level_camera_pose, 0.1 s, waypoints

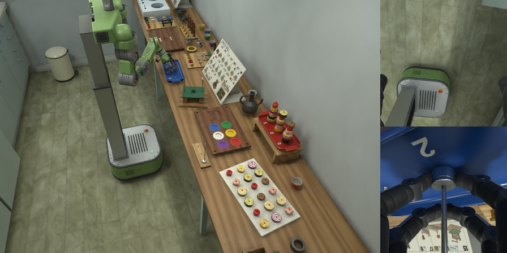R -125 1257 1886, 56 82 -11, 19 0 98, 19, tips 18 -17 146, 18 18 146, -18 6 143, -18 -6 142. L -631 1208 2401, 0 100 0, 92 0 38, 126, tips 18 74 147, 18 -74 147, -18 -74 147, -18 74 147. Base. Camera 2141, 0 71 70, 100 0 0
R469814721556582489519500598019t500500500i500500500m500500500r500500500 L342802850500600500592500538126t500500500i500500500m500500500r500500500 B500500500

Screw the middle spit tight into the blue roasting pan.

R469814721550582473547500588005t500503499i500496499m500499499r500502500 L342802850500600500593500538126
